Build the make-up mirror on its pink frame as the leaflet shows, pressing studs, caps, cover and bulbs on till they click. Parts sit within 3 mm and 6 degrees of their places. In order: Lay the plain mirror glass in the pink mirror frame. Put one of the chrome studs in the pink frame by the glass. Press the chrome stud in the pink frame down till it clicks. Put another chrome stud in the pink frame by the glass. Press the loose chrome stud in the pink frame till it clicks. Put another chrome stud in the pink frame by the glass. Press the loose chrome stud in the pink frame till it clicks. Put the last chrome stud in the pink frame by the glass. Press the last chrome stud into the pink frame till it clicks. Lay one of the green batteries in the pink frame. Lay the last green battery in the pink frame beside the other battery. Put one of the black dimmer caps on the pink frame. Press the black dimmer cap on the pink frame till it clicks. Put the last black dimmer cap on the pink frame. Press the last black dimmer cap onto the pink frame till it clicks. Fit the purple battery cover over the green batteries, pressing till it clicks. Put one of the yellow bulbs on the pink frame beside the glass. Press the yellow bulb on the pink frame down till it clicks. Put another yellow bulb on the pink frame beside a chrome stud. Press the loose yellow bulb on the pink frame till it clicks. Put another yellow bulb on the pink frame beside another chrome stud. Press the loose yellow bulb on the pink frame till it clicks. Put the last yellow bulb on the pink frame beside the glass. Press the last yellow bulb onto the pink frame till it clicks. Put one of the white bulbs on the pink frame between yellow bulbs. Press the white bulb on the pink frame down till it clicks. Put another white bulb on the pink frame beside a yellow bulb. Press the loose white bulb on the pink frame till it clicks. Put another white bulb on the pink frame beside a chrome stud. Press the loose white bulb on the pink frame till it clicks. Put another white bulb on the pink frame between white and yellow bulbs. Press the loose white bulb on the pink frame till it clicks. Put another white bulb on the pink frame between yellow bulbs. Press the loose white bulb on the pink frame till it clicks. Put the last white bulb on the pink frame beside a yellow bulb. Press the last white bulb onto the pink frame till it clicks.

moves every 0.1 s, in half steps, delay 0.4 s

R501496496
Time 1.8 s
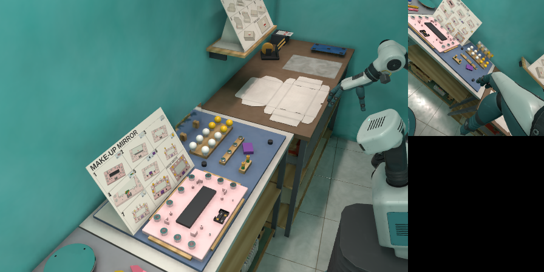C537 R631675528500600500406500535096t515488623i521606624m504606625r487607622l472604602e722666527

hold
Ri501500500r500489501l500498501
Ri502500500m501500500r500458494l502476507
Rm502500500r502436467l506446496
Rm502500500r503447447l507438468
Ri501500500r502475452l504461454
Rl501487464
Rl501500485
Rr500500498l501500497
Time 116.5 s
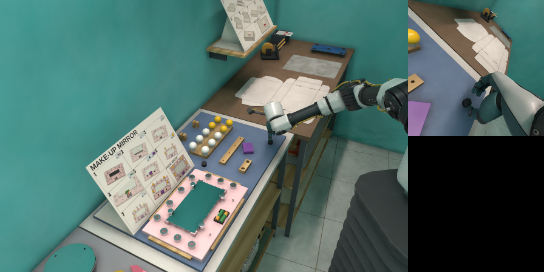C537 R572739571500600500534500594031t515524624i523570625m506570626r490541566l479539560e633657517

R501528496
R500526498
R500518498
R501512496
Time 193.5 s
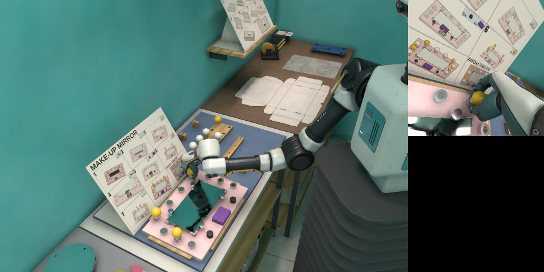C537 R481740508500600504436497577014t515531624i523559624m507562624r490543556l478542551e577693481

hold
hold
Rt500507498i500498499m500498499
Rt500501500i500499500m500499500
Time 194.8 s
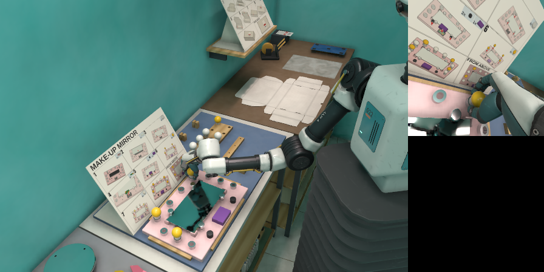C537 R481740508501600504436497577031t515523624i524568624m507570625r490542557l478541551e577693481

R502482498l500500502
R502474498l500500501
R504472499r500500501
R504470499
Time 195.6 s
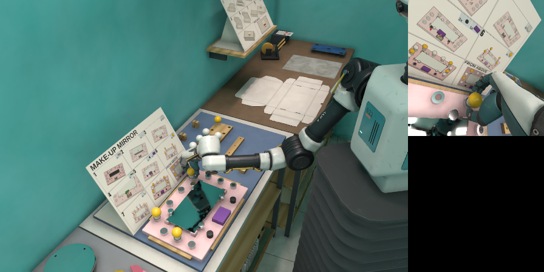C537 R481736508500600504436497577042t515518624i524575625m507575625r490540566l478539559e577693481

R502480498t500511500i500488500m500488500
R502488498t500511500i500488500m500488500
Rt500510500i500494500m500495500
R500498498t500504500i500495500m500495500
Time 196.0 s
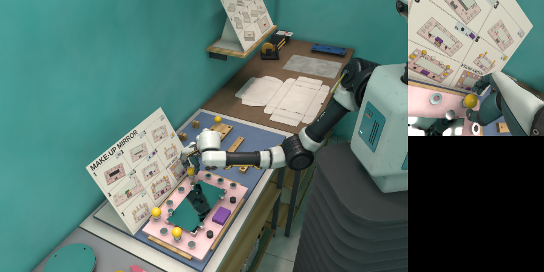C537 R481731508500600504436497577042t515518624i524575625m507575625r490540566l478539559e577693482

hold
R502500498t500502500
R502500498t501508498i499495498m499496498r500500499
R502502498t500500501i500499500m500499500r500501500
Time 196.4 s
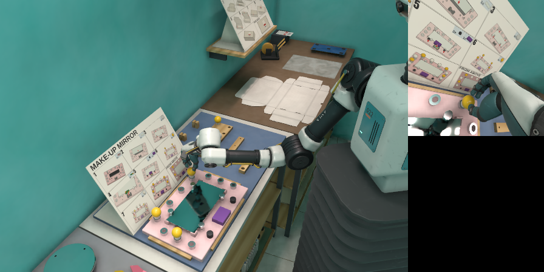C537 R481728508500600504436497577018t515530624i524562625m507563625r490540566l478539559e577692482

R502508498t500507498i499496499m500496499r500500499
R505514497t499498501i501502501m500501501r500500501
R507520497
R509526495m500503502
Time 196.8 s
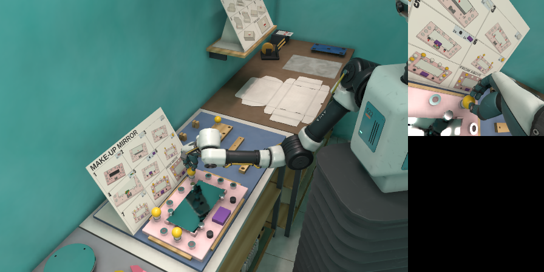C537 R481729508501600504436497577010t515534624i523559625m506559625r490540566l478539559e577692482

R509532495t500498501
R509538495m500504503
R511544496m500504504
R511546496t500498501m501505504
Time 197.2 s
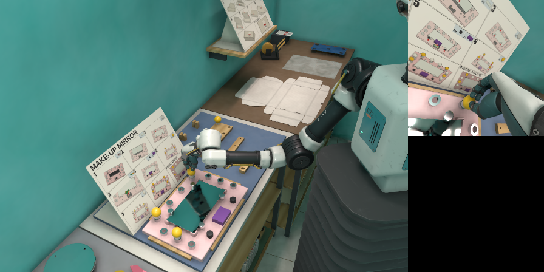C537 R481730508499600505436496577007t515536624i523557625m506557624r490540566l478539559e577692482

Rt500497501m501505505
R511548496
Rm501506506
hold
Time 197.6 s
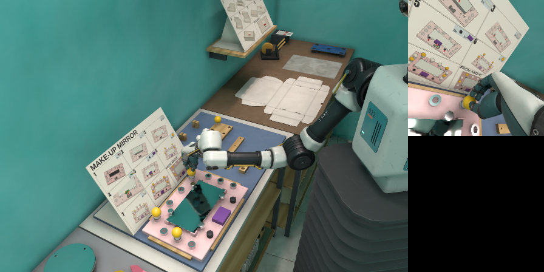C537 R481730508498600505436495577008t515535624i524559625m506558623r490540566l478539559e577693482

Rm500507506
R511540496m500508507
R509532495t499493501i500504500m500513507
R507520495t499485501i500510500m500522506
R507508495t500490501i500503500m501518506
R504484501t500482500i500512500m500521501
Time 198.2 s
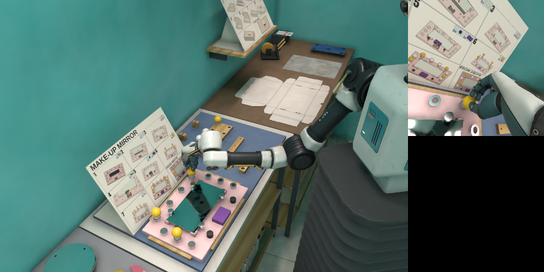C537 R481730508497600506436494577008t515534624i524559625m506557623r490540566l478539559e577693482

R505456509t501493500i499510500m500504497
R516460537500502500500t500496499i499509500m500499496
R530478572498504500500
R535492600498506500500
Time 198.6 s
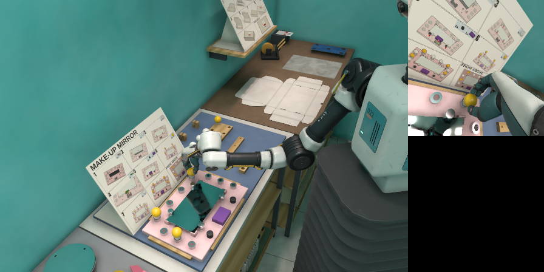C537 R482732508501600504436497577031t514524625i524566626m506574629r490540566l478539559e577693482

R534498606498506500500t500501500
R532500607500506498500
R530500605500506498500
R528502605
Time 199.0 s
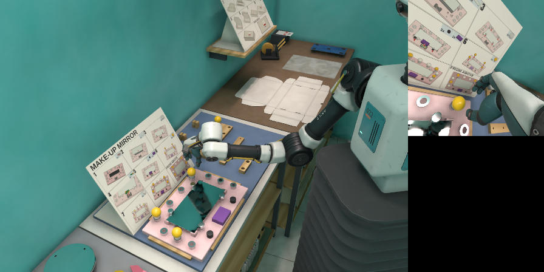C537 R484726516501600504437498578043t515518625i523575626m507576626r490540566l478539559e579693489

R528502607500504500500
R528502605500506500500
R528502607500506500500
R528502605500506500500
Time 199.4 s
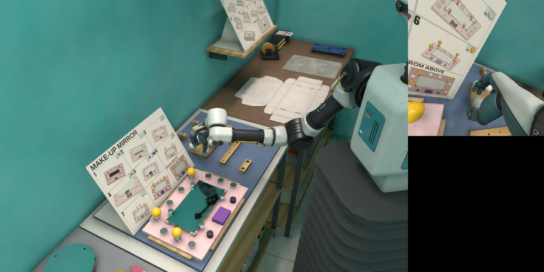C537 R491726539502600503440499580042t515519624i523575626m507575625r490540566l478539559e585690508

R528500607
R532502605500504502500
R532500605500506502500
R534500604500506502500
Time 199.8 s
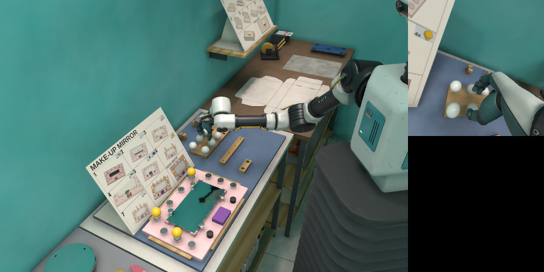C537 R496728561502600502443500582041t515519624i523575626m507575625r490540566l478539559e590682524

R534498604500506502500
R534498593
R532496581500504502500
R526496559500504502500
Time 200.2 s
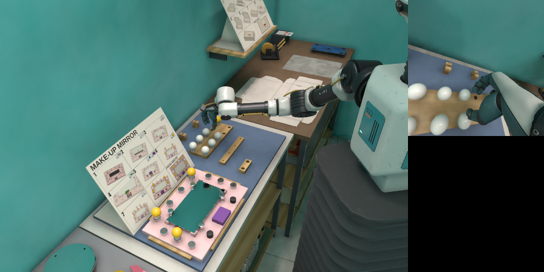C537 R503729583502600501446500584041t515519624i523575626m507575625r490540566l478539559e592674534

R518496538
R511496518
hold
hold
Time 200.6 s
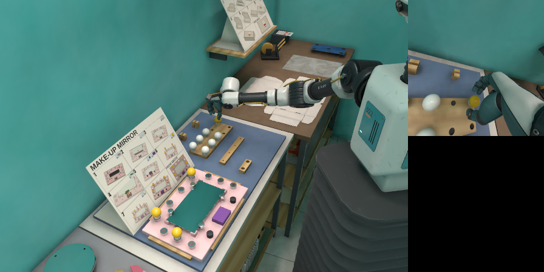C537 R509729602501600500448500586041t515519624i523575626m507575625r490540566l478539559e590668540

hold
hold
hold
R501496494
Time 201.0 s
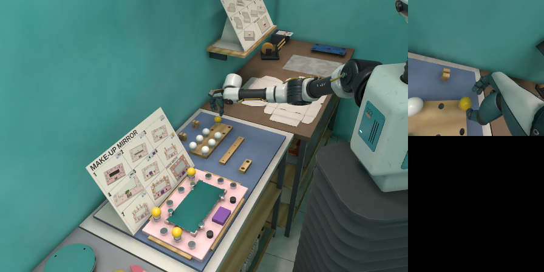C537 R512729609500600500450500586041t515519624i523575626m507575625r490540566l478539559e589666540

hold
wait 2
R503512496
R503528496
R501536494
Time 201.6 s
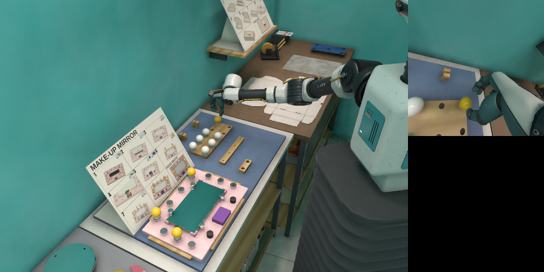C537 R511729609500600500450500586041t515519624i523575626m507575625r490540566l478539559e589666540

R501532496
R503526496
R503516496
R503508494
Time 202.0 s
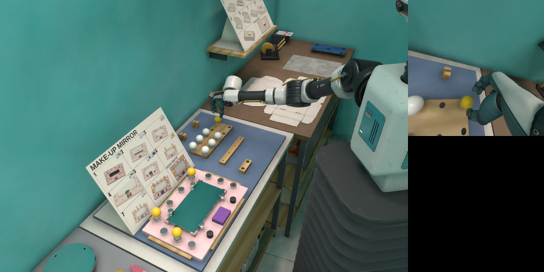C537 R512733609500600500450500586041t515519624i523575626m507575625r490540566l478539559e587667538

Rt500505500i500495500m500495500
hold
R503494496500502500500t500505500i500494500m500495500
Rt500505500i500494500m500495500
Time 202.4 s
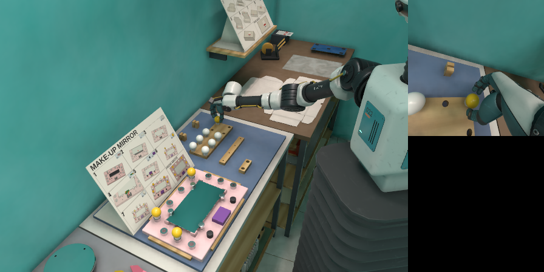C537 R511739609500600500450500586041t515519624i523575626m507575625r490540566l478539559e582669535

Rt500499500i500494500m500495500
Rt500502500i500498500m500499500
Rt501508498i500497499m500498499r500500499l501500499
Rt501515496i500496498m500497498r500500497l501500497
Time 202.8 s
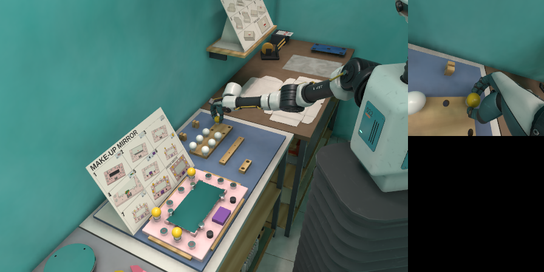C537 R512740609500600500450500587033t515523625i523570626m507571625r490540566l478539559e581669534

Rt501517496i499494498m499494498
Rt501514497i499493498m499494498r500500497
Rt501514497i499491498m499492498r500500497l500500498
R505492495r500500497l500500498
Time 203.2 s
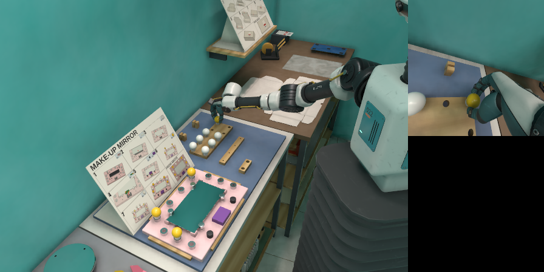C537 R511740609500600500450500587030t515523625i524568626m507569626r490540566l479539559e581669534

Rr500500497l501501498
Ri499492498m500493498r500500497l501501498
hold
Rr500501497l500500498
